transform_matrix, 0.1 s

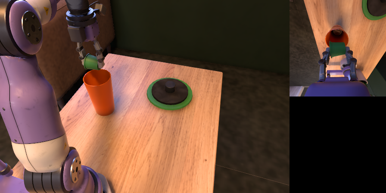R 302 92 211, -1 0 -100, 4 -100 0, 39. Camera -89 -204 529, 67 24 -71, 32 -95 -3
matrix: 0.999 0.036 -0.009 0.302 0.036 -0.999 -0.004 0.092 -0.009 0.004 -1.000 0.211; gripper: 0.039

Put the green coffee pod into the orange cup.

matrix: 0.999 0.037 -0.005 0.305 0.037 -0.999 -0.001 0.095 -0.005 0.001 -1.000 0.209; gripper: 0.034
